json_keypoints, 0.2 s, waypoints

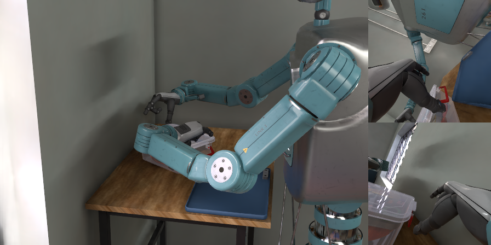R 601 -311 106, 15 71 -69, 63 47 62, 59, tips 15 -4 125, 15 98 125, 6 44 74. L 409 -76 106, -15 -71 -69, 63 47 -62, 60, tips 15 4 124, 15 -98 125, 6 -44 75. Base. Camera 192 1244 598, 19 -94 -30, -98 -20 1
{"right": {"points": [582.9, -396.5, 189.2, 576.0, -330.1, 81.9, 625.8, -292.8, 131.1], "thumb": [15.4, -3.6, 124.5], "index": [14.9, 97.7, 125.0], "middle": [6.1, 43.8, 73.9]}, "left": {"points": [427.3, 9.3, 188.6, 433.9, -57.2, 81.3, 383.9, -94.4, 130.8], "thumb": [15.0, 3.9, 124.3], "index": [14.8, -97.6, 125.3], "middle": [6.1, -43.8, 74.6]}, "base": [0.0, 0.0, 0.000]}

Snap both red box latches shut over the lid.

{"right": {"points": [572.7, -368.7, 171.1, 566.5, -302.1, 63.8, 616.6, -265.4, 113.1], "thumb": [15.4, -4.4, 124.2], "index": [15.0, 98.1, 124.9], "middle": [6.1, 43.9, 73.7]}, "left": {"points": [435.2, -18.2, 171.2, 441.8, -84.5, 63.6, 391.1, -121.6, 113.2], "thumb": [14.9, 3.8, 124.3], "index": [15.2, -98.1, 125.3], "middle": [6.0, -43.0, 74.0]}, "base": [-0.6, -0.1, 0.000]}
